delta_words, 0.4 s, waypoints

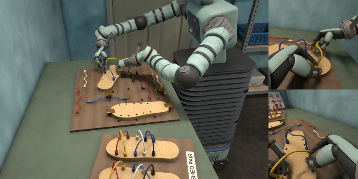R -157 577 1085, 51 72 -48, -75 9 -66, 4, tips 13 27 104, 14 50 105, 6 36 58. L -80 578 1093, -32 62 71, 90 -5 44, 5, tips 13 -26 105, 13 -51 106, 6 -37 62. Base. Camera 632, 0 56 83, 100 0 0

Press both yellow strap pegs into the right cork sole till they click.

R up 10 near 1 close 4t500514496i502485495m499500503 L left 1 up 9 close 5t500499499i501508500m500500499 B500500500
